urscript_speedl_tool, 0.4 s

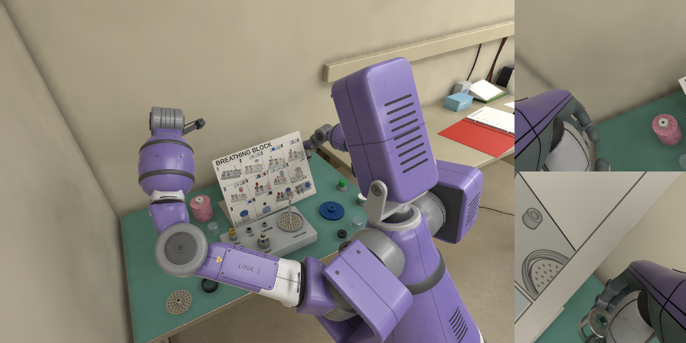R 175 842 1161, 0 100 0, -64 0 77, 25, tips 15 26 124, 24 65 125, 7 67 125, -10 41 61. L -281 487 671, 0 100 0, 64 0 -76, 12, tips 17 -28 106, 17 -66 108, 6 -43 74, -10 -41 66. Base. Camera 910, -4 61 79, 100 7 0

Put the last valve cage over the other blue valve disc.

speedl(in_tool([0.000, -0.014, -0.237, 0.00, 0.00, -0.40]), a=5) # right
rq_move(228) # right
set_thumb([0.000, 0.004, -0.001]) # right
set_index([0.002, -0.003, 0.000]) # right
set_middle([-0.002, -0.003, 0.001]) # right
set_ring([0.000, 0.003, -0.009]) # right
speedl(in_tool([0.000, 0.000, 0.000, 0.00, 0.00, 0.00]), a=5) # left
rq_move(222) # left
set_thumb([0.000, 0.000, 0.000]) # left
set_index([0.000, 0.000, 0.000]) # left
set_middle([0.000, 0.000, 0.000]) # left
set_ring([0.000, 0.000, 0.000]) # left
set_base([0.000, 0.000, 0.000])
